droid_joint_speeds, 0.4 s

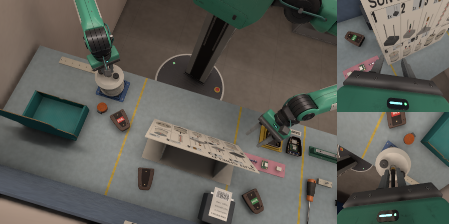R joints 61 49 -67 108 -108 95 -9, 551 -253 178, 0 1 -100, 88 -47 -1, 20. L joints 16 95 -40 131 -123 38 36, 465 398 202, 54 -19 -82, -32 -95 1, 50. Torso joints 776. Base. Camera 849 134 1030, -32 -9 -94, -54 84 11

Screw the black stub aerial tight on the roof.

[0.11, 0.03, -0.15, 0.00, 0.07, -0.09, -2.06, 0.81, 0.00, 0.00, 0.00, 0.00, 0.00, 0.00, 0.00, 0.54, 0.000, 0.000, 0.000, 0.000]
